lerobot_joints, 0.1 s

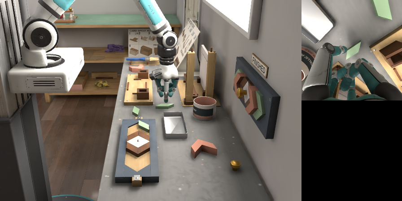R joints -18 35 113 0 32 -69, 517 152 55, 0 0 -100, 5 100 0, 49, tips 0 -33 147, -22 7 87, 19 26 147, -19 26 146, 15 5 111. Torso joints 717. Base. Camera 437 -1163 622, 1 91 -41, 100 -1 0
{"j1.pos": -18.3, "j2.pos": 35.0, "j3.pos": 113.2, "j4.pos": -0.1, "j5.pos": 31.8, "j6.pos": -69.0, "grip.pos": 31, "thumb_x.pos": 0.0, "thumb_y.pos": -33.0, "thumb_z.pos": 146.5, "index_x.pos": -21.5, "index_y.pos": 7.2, "index_z.pos": 87.1, "middle_x.pos": 18.8, "middle_y.pos": 26.1, "middle_z.pos": 147.2, "ring_x.pos": -19.2, "ring_y.pos": 26.2, "ring_z.pos": 146.5, "little_x.pos": 14.8, "little_y.pos": 5.0, "little_z.pos": 111.1, "t1.pos": 717.3, "forward.pos": 0.0, "left.pos": 0.0, "turn_left.pos": 0.0}

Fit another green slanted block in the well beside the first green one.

{"j1.pos": -18.3, "j2.pos": 35.9, "j3.pos": 112.9, "j4.pos": 0.1, "j5.pos": 31.2, "j6.pos": -69.0, "grip.pos": 31, "thumb_x.pos": 0.0, "thumb_y.pos": -33.0, "thumb_z.pos": 146.6, "index_x.pos": -20.3, "index_y.pos": 6.1, "index_z.pos": 93.4, "middle_x.pos": 18.7, "middle_y.pos": 25.9, "middle_z.pos": 147.5, "ring_x.pos": -19.3, "ring_y.pos": 26.2, "ring_z.pos": 146.4, "little_x.pos": 20.7, "little_y.pos": 6.8, "little_z.pos": 98.0, "t1.pos": 717.3, "forward.pos": 0.1, "left.pos": 0.0, "turn_left.pos": 0.0}
